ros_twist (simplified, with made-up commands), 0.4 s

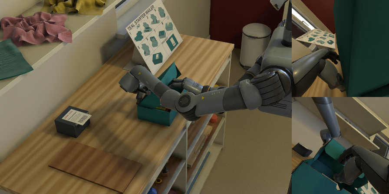R 518 -22 120, 82 1 -57, 57 1 82, 42, tips 16 19 124, 26 78 124, 6 78 125, -13 40 67. L 681 -7 58, 8 -13 -99, -8 99 -14, 77, tips 20 -1 124, 28 -94 125, 6 -94 124, -13 -41 67. Base. Camera -26 1414 1248, 35 -72 -60, -92 -40 -5

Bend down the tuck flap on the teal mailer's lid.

right_twist: {linear: {x: -0.050, y: 0.000, z: 0.091}, angular: {x: 0.00, y: 0.38, z: 0.00}}
right_gripper: {position: 0.056}
right_thumb: {thumb_x: 0.000, thumb_y: -0.013, thumb_z: 0.000}
right_index: {index_x: 0.001, index_y: 0.009, index_z: 0.000}
right_middle: {middle_x: 0.000, middle_y: 0.018, middle_z: -0.001}
right_ring: {ring_x: 0.000, ring_y: 0.000, ring_z: 0.000}
left_twist: {linear: {x: 0.000, y: 0.000, z: 0.000}, angular: {x: 0.00, y: 0.00, z: 0.00}}
left_gripper: {position: 0.077}
left_thumb: {thumb_x: -0.005, thumb_y: 0.003, thumb_z: -0.001}
left_index: {index_x: 0.000, index_y: 0.000, index_z: 0.000}
left_middle: {middle_x: 0.000, middle_y: 0.000, middle_z: 0.000}
left_ring: {ring_x: 0.000, ring_y: 0.000, ring_z: 0.000}
cmd_vel: {linear: {x: 0.000, y: 0.000}, angular: {z: 0.000}}
